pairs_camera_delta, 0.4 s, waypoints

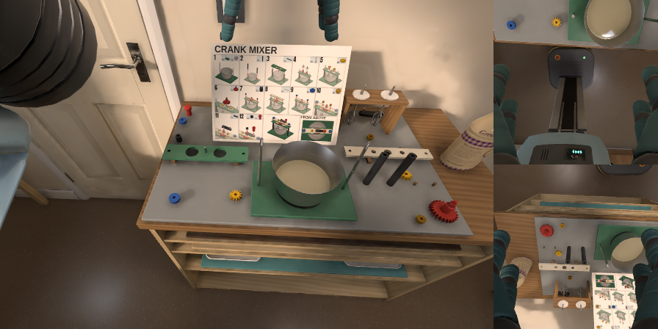R 390 -54 152, 0 64 77, -100 0 0, 112, tips 19 -66 131, 19 66 131, -19 66 131, -19 -66 131. L 41 -182 303, 0 64 77, 100 0 0, 112, tips 19 66 131, 19 -66 131, -19 -66 131, -19 66 131. Base. Head 0 50. Camera 1429, 0 -64 -77

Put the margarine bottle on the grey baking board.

R: position x=+0 y=+0 z=+0 | L: position x=-1 y=+1 z=+0 | base forward=+38 left=-53 turn_left=-5.9
